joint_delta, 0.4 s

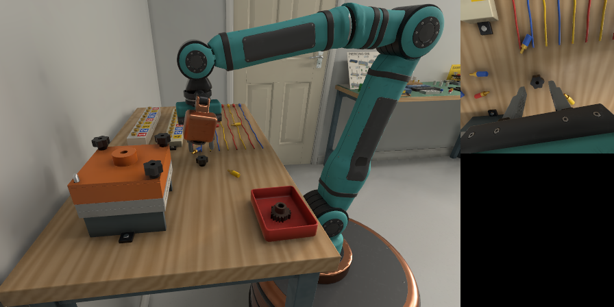R joints -19 -18 118 0 80 -95, 448 128 62, 0 -1 -100, -92 -39 0, 45. Camera 273 731 349, 14 -88 -45, -99 -15 -1

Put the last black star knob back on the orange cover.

R500501511500488495500
